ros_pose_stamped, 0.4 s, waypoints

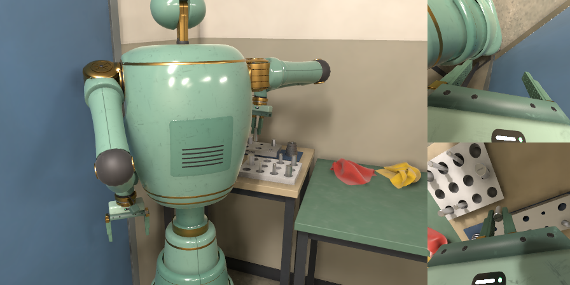R 357 -401 988, -14 16 -98, 75 66 0, 17. L 33 205 775, 0 0 -100, 0 100 0, 110. Base. Camera -1053 256 1448, 90 -29 -31, -31 -95 0
right_pose: {position: {x: 0.3568, y: -0.4009, z: 0.9877}, orientation: {x: -0.411, y: -0.905, z: -0.044, w: 0.099}}
right_gripper: {position: 0.0173}
left_pose: {position: {x: 0.0333, y: 0.2053, z: 0.7746}, orientation: {x: -0.001, y: -1.000, z: 0.000, w: 0.002}}
left_gripper: {position: 0.1100}
base: {forward: 0.0000, left: 0.0000, turn_left: 0.000}

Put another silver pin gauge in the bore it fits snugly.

right_pose: {position: {x: 0.4534, y: -0.4734, z: 0.9553}, orientation: {x: -0.429, y: -0.898, z: -0.044, w: 0.091}}
right_gripper: {position: 0.0003}
left_pose: {position: {x: 0.0334, y: 0.2054, z: 0.7745}, orientation: {x: -0.001, y: -1.000, z: 0.000, w: 0.002}}
